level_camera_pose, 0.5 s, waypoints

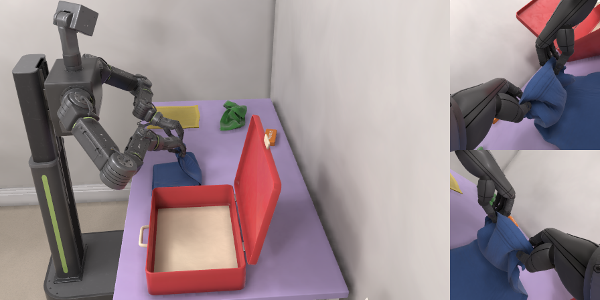R -184 978 1632, 35 91 21, 78 -41 48, 0, tips 23 44 99, 18 56 106, 3 41 101, -11 44 102, -23 45 92. L -198 978 1741, 40 91 -11, -88 41 24, 0, tips 18 -45 99, 18 -54 107, 3 -41 102, -11 -43 102, -24 -45 92. Base. Camera 1097, 0 51 86, 100 0 0
R454745658535591521578459548000t500500500i500500500m500500500r500500500l500500500 L451745685540591489412541524000t500500500i500500500m500500500r500500500l500500500 B500500500

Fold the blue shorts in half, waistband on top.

R448747657537590523576456547000t495521486i499475490m501498499 L445747684542590488414544525000t500481487i499526489m501502499
